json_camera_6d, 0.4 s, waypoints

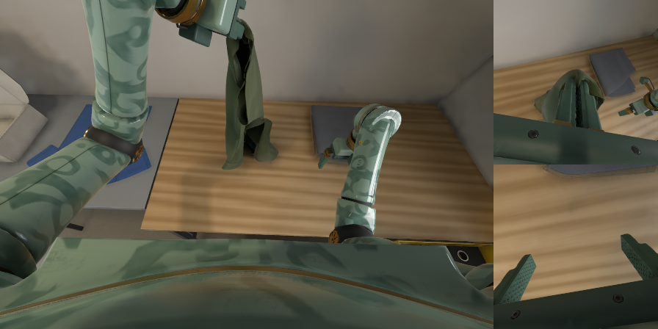R 309 2 629, 0 49 87, 100 2 -1, 110. L -22 -246 342, 44 -27 86, 84 47 -28, 4. Base. Camera 1453, 0 -49 -87
{"right": {"position": [0.309, 0.002, 0.629], "rotation": [0.021, -0.872, 0.489, 1.000, 0.018, -0.010], "gripper": 0.110}, "left": {"position": [-0.022, -0.246, 0.342], "rotation": [0.329, -0.842, -0.429, 0.838, 0.470, -0.279], "gripper": 0.004}, "base": [0.000, 0.000, 0.000]}

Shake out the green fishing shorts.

{"right": {"position": [0.310, 0.001, 0.629], "rotation": [0.021, -0.873, 0.488, 1.000, 0.018, -0.010], "gripper": 0.110}, "left": {"position": [-0.020, -0.286, 0.285], "rotation": [0.289, -0.761, -0.581, 0.785, 0.536, -0.312], "gripper": 0.000}, "base": [0.000, 0.000, -0.001]}
